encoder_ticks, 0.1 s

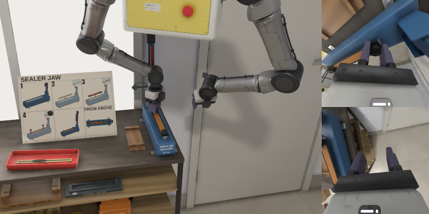R joints 13 32 -78 99 -12 -50 -118, 313 -77 154, 51 27 -82, 46 -89 0, 52. L joints 27 30 -88 88 32 -63 -34, 296 137 104, 0 0 -100, 96 -27 0, 27. Torso joints 693. Base. Camera -1198 -265 979, 85 21 -49, 26 -97 3
2201,2410,1158,3175,1912,1484,702,52,2355,2391,1047,3051,2409,1331,1666,27,693,0,0,2048

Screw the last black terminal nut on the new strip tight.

2201,2411,1158,3175,1913,1484,702,52,2357,2389,1048,3051,2410,1328,1667,42,693,0,0,2048
